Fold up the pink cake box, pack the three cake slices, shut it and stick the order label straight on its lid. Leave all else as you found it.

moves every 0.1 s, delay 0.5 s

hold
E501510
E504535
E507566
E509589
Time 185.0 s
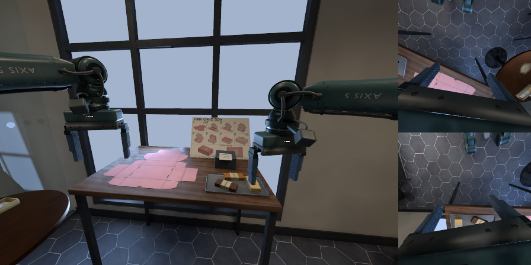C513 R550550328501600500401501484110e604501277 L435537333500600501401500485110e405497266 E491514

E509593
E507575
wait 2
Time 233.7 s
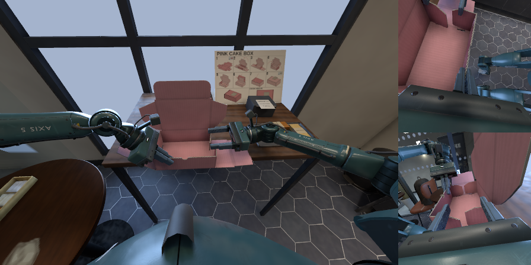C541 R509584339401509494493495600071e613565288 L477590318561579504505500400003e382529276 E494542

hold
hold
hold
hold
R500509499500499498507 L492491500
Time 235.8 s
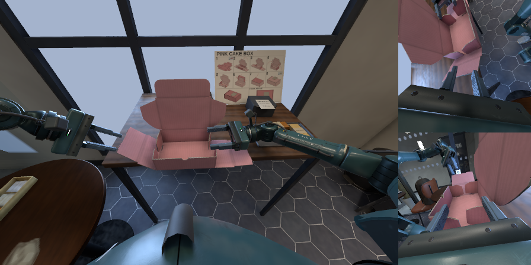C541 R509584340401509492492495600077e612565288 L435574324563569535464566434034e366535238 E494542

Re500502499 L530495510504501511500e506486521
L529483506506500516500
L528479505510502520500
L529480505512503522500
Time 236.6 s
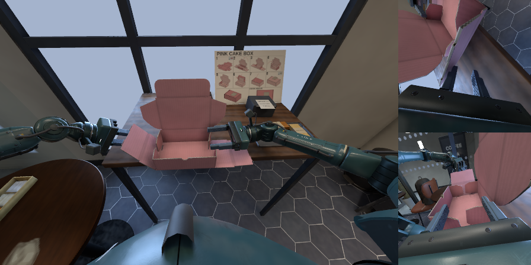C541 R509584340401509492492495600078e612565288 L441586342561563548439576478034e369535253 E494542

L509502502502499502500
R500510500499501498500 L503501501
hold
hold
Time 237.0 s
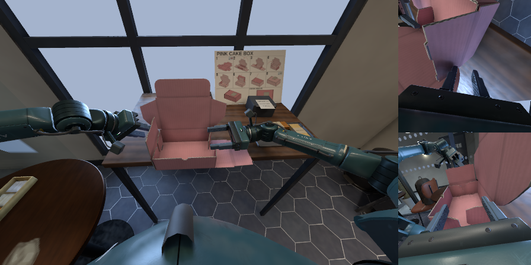C541 R509584340401509492492495600078e612565288 L453579343543570557418557492034e375525265 E494542

L507508504499502499500e505500507
L512515506499503500500e508503513
R501510499 L510520505500502503500e510505515
L505522502499501508500
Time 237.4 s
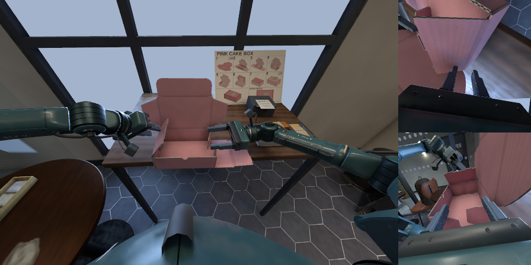C541 R509584340401509493492495600078e612565288 L459579344536570562413549494033e378524270 E494542

L501523501498500515500
L499522501498500522497
L498522501498500525500
L497522501498499525500
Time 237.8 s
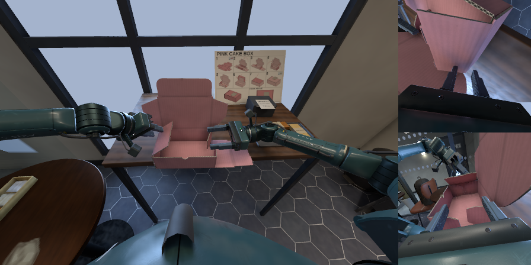C541 R509584340401508493493495600078e612565288 L462582345537570561413549496033e380524273 E494542

L496519501498499520500
L496514500499499513495
L495507500499500506500
L495503500499500502472
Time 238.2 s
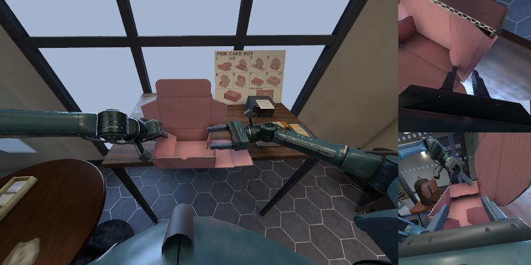C541 R509584340401508493493495600077e612565288 L463589346522577560405530497032e387523281 E494542

L495503500
L495503501499499501500
hold
L497504501
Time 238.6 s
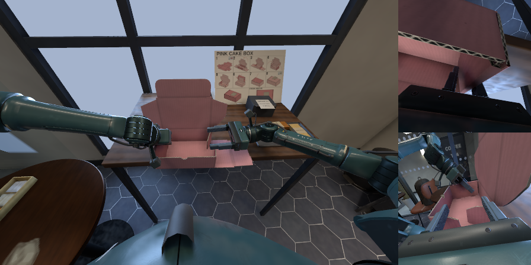C541 R509584340401508493493495600077e612565288 L463596346499580560400502496028e398521290 E494542

hold
R501510500
hold
hold
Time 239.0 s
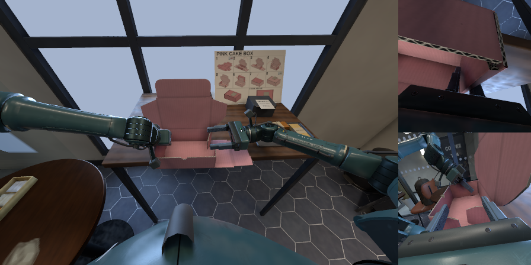C541 R509584340401508493493495600077e612565288 L462596346500580560400502497018e398521290 E494542

L500509501499499500497
L500514501
L500520500e505507505
L500523500498499500506
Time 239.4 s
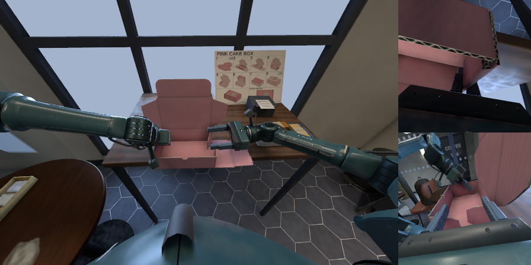C541 R509584340401509493493496600077e612565288 L461596346498580560400500497009e398521290 E494542

L500522501499499500500
L500523501
L500523501
L500521502
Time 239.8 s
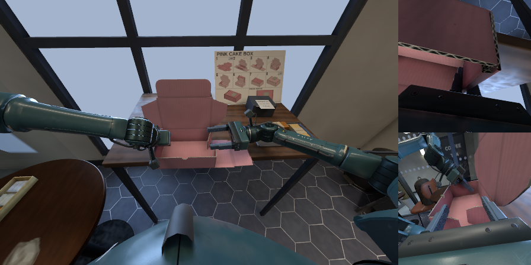C541 R509584340401509493493495600077e612565289 L461597346498580560400500497010e398521291 E494542

L500516502
L500511502
L500510502
hold
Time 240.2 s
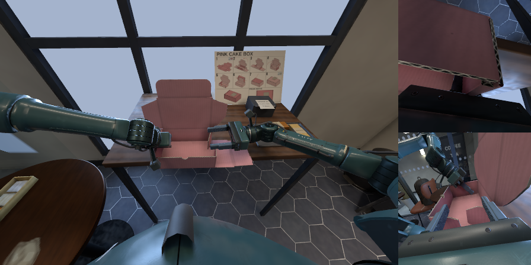C541 R509584340401509493493496600077e612565289 L462600346498582557400500497010e399522292 E494542

hold
R507497500501500497500
R516486498504500496460
R531483493511499493460 L500510502503499500506
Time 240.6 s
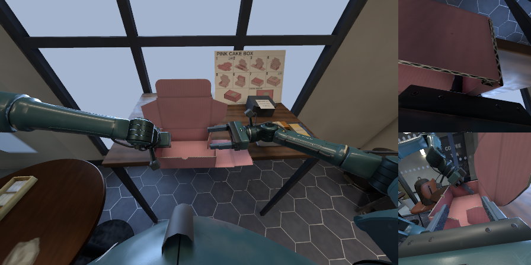C541 R509584340401509493493496600077e612565288 L461600345498582557400500496010e399521291 E494542

R544490489518498489460
R550497487522498487466
R551501486523498486500
R549506487525498484500
R546512488526498483500
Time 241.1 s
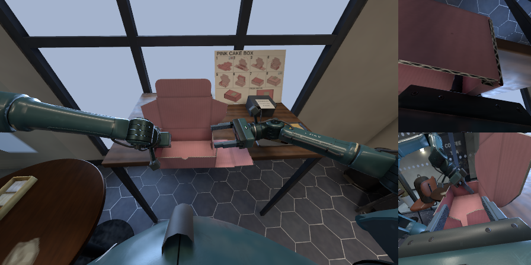C541 R514580339401513493492491599073e615562286 L462599345498582557400500497010e399521291 E494542

R541517489526498484500
R538522489526498484500
R531529489523498485500
R523536488520498487500
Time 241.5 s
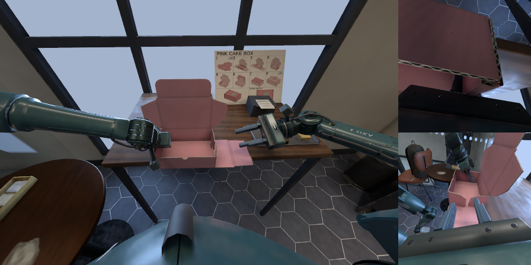C541 R533579333405531498487465593041e626551272 L461600345498582557400500497010e399521291 E494542

R511545489514499492500
R501551492508500495500
R488544496
R478532500
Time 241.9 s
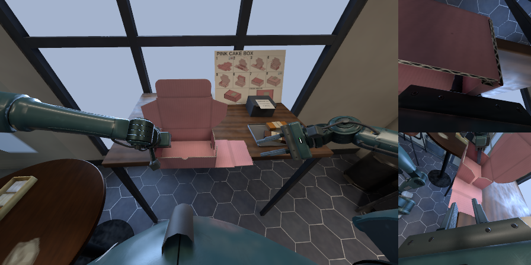C541 R554587327417554515470434569034e633540256 L461600345498582557400500497010e399521291 E494542

R471512502
R470493503500500500500
R476478504
R479470503
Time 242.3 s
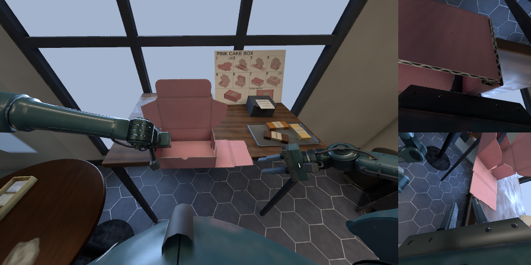C541 R558604323423558525462426555034e633538252 L462600345498582557400500497010e399521291 E494542

R481469504
R483470507500498499500
R483471510505497496500
R485476512511496492500e497501513
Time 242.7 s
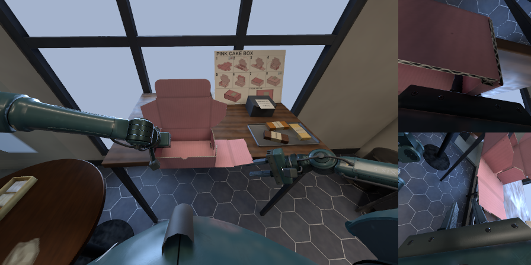C541 R547609323423559526462426555032e632544258 L461600345498582557400500496010e398521291 E494542

R487479514518494488500e496500514
R488482516522493486500e496500515
R487484517522492485500e494503519
R484485518521493484500e492507524
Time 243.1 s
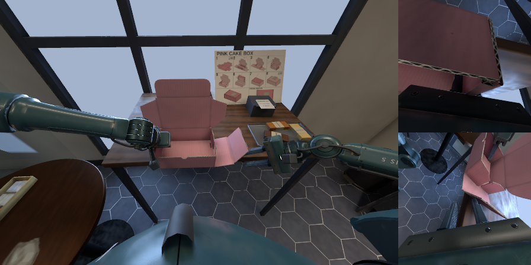C541 R540595325423559525460425553034e632543258 L461600345498582556400500496010e399521291 E494542

R480485520518495484500
R477485522515496483500
R476488524513497483500
R476492525511498485500
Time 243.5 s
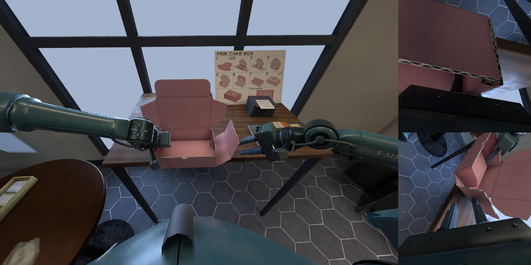C541 R535586331432564536442423527034e631543264 L461600345497582556400500495010e399522291 E494542

R477498521508500489500
R478502515506502493500
R486503509503501496500
R494503504501500498500
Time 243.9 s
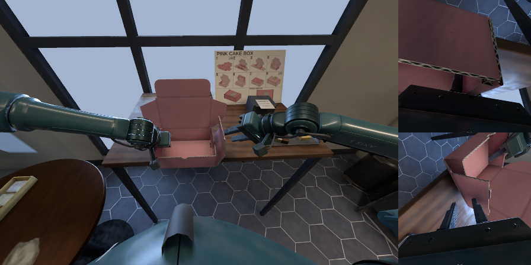C541 R526579340446569549423437503034e624546278 L461600345497582556400500496010e399521291 E494542

hold
hold
hold
R495510503
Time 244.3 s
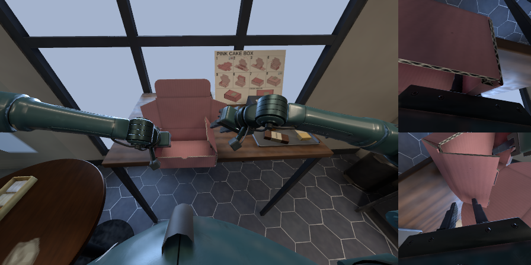C541 R516578347456570557414449496034e612549294 L461600345498582556400500496010e399521291 E494542

R491518505
R493522505500500496500
R497524503500500491497
R500524502500501483500
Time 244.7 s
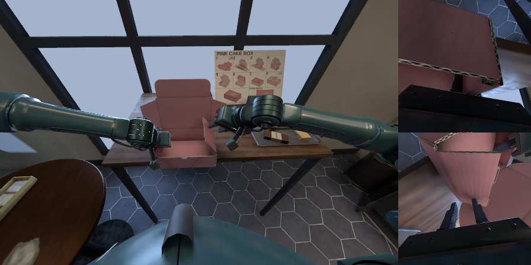C541 R515578348457570557413450496034e610549296 L461600345498582557400500496010e399521291 E494542

R502522501500501477500
R501521501500500475500
R501522501500500475500
R502520501500500480500
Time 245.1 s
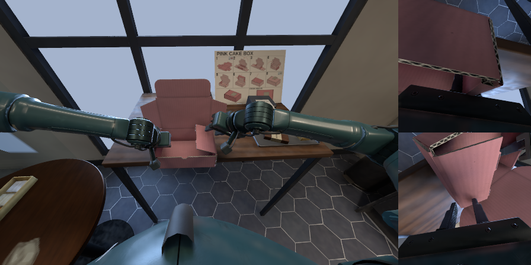C541 R512584349459571558412453495035e608552298 L461600345498582557400500496010e399521291 E494542

R503514501500500487495
R504507501500500493500 L501510501503500500500
R505502501500500497471
hold
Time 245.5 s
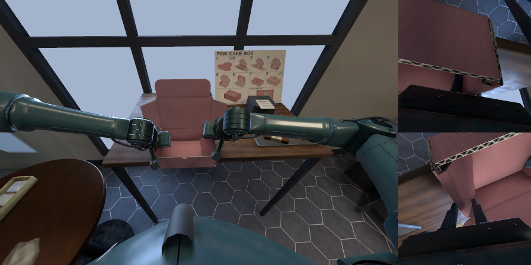C541 R512592349484579559402483496032e597552306 L461600345498582557400500496010e399521291 E494542

L500510501
R504502502
hold
hold
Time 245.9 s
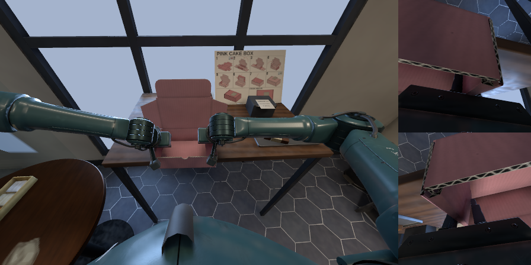C541 R512596349497580559400499495026e589551311 L462600345498582557400500496010e399521291 E494542

hold
hold
R502503502
hold
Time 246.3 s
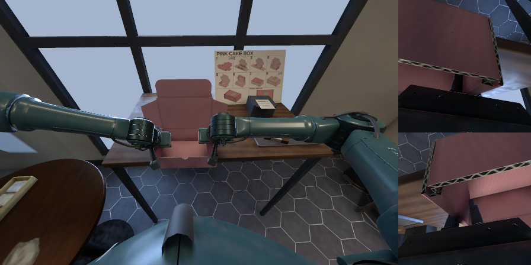C541 R513596349496581559400499496022e590551310 L462600345498582557400500497010e399521291 E494542

hold
hold
hold
hold
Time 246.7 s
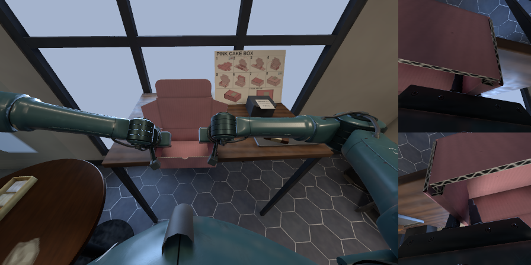C541 R513596349496581559400499496019e590551310 L462600345498582557400500497010e399521291 E494542

hold
hold
hold
hold
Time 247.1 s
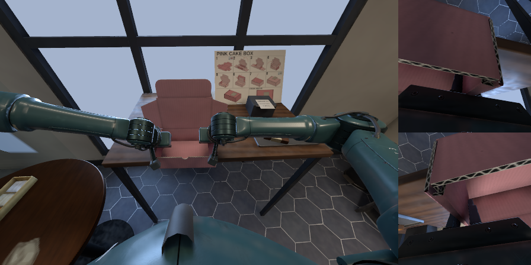C541 R513596349497581559400499496017e590551310 L462600345498582557400500496010e399521291 E494542

hold
hold
hold
R497508501499499501497
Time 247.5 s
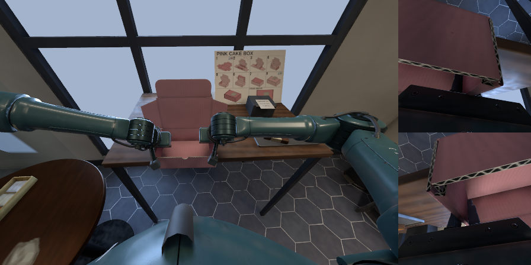C541 R514596349497581559400499496013e590551310 L461600345498582557400500496010e399521291 E494542

R497514501
R498519501
R497522500
R497522500499498502506
R497523500499498501500
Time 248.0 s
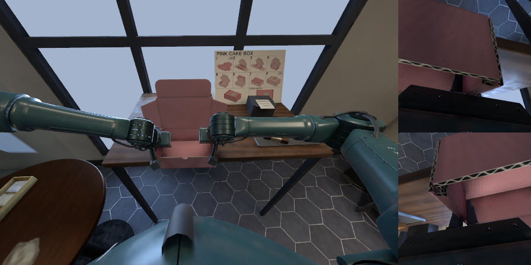C541 R514596349499580559400501497009e589551311 L461600345498582557400500496010e399521291 E494542

R497522501
hold
R498515501
R498510502
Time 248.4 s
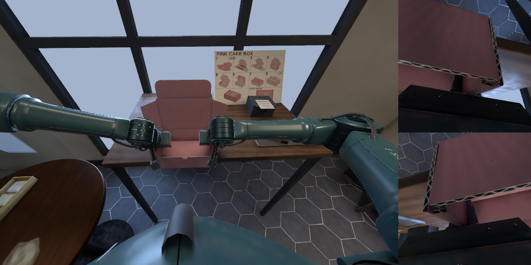C541 R514599349499580560400501498010e589552311 L461600346498582557400500496010e399522292 E494542

R497509502
R497508502
hold
hold
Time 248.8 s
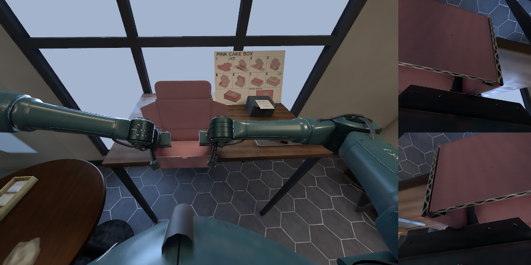C541 R514600349499582557400501497010e589553311 L461600346498582557400500496010e399522292 E494542

R497504503 L500506502
R497501505 L499503503502499500500
R496500509503496501500 L499502505502498500500
R496501511502496501500 L499503507502498500500
R497501509 L500503506502498500500
R498502506501498501500
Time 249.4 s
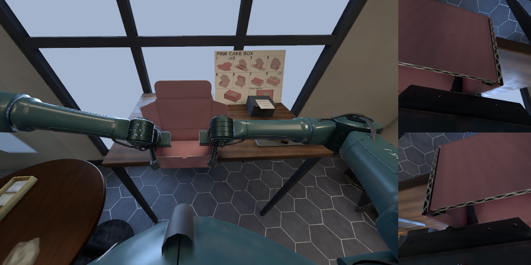C541 R514599349499582557400501497010e589552311 L461599346498582557400500496010e399522291 E494542

R498502503
hold
hold
B501498500
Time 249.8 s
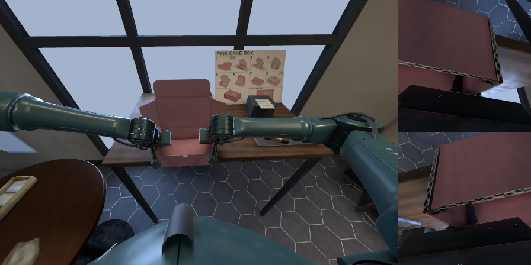C541 R513599351497582558400501494010e589552310 L461599346496582557400500493010e400521291 E494542

B503493500
R499502502 B506486500
B509479501
B512473501
B514469501
B515468500
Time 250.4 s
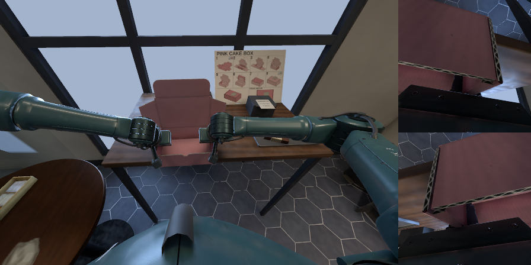C541 R513599352497582558400501493010e590552310 L461599347495582558400500492010e400522292 E494542

B514469500
B513470501
B511474501
B509480501
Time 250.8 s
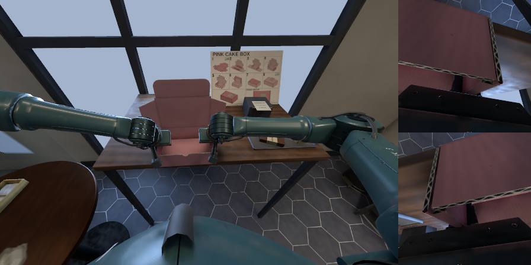C541 R513599352497582557400501493010e590552310 L461599347495582558400500492010e400522292 E494542

B507486500
hold
hold
hold
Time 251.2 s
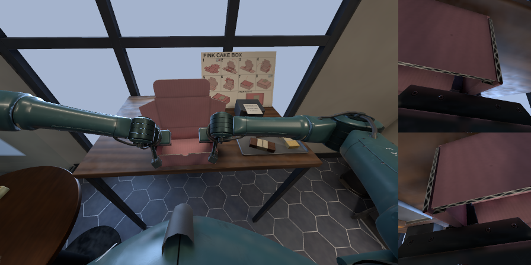C541 R513599352497582557400501493010e589552310 L461599347495582557400500492010e400521291 E494542

hold
L500504501
hold
hold
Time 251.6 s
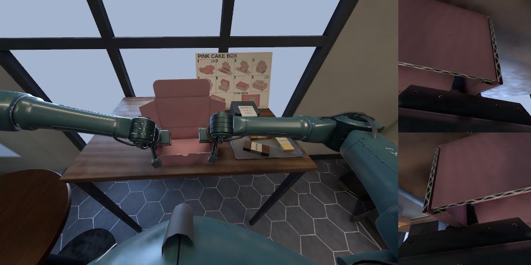C541 R513599352497582557400501493010e589552310 L461599347495582557400500492010e400521291 E494542

R500500500500500500520 L500500500500500500521
R500497500 L500498500
R500489497 L500488498
R500479492 L500478493
R501466487 L500466487
